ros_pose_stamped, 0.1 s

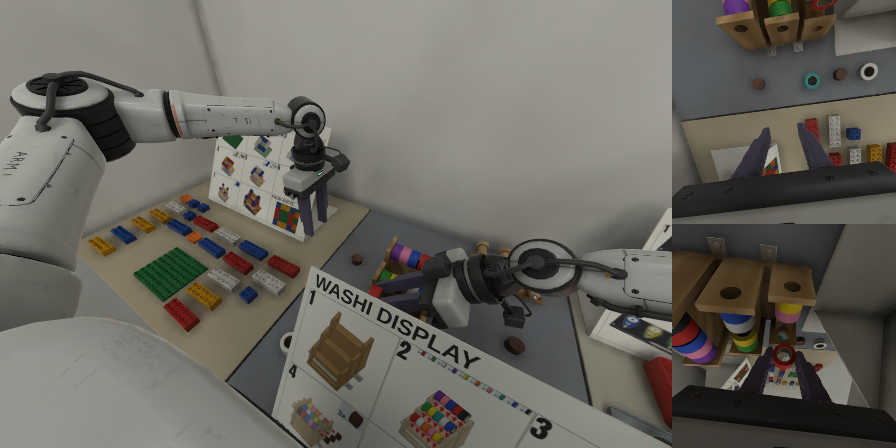R 406 99 121, -6 71 -71, -100 1 9, 41. L 503 317 148, 4 0 -100, -100 1 -4, 50. Base. Camera 144 44 515, 67 39 -63, 51 -86 0
right_pose: {position: {x: 0.4060, y: 0.0991, z: 0.1214}, orientation: {x: -0.637, y: 0.669, z: 0.299, w: 0.241}}
right_gripper: {position: 0.0414}
left_pose: {position: {x: 0.5033, y: 0.3168, z: 0.1477}, orientation: {x: -0.703, y: 0.711, z: -0.012, w: 0.014}}
left_gripper: {position: 0.0497}
base: {forward: 0.0000, left: 0.0000, turn_left: 0.000}

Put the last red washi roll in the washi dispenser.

right_pose: {position: {x: 0.4060, y: 0.0990, z: 0.1205}, orientation: {x: -0.636, y: 0.669, z: 0.298, w: 0.244}}
right_gripper: {position: 0.0375}
left_pose: {position: {x: 0.5035, y: 0.3166, z: 0.1479}, orientation: {x: -0.703, y: 0.711, z: -0.012, w: 0.014}}
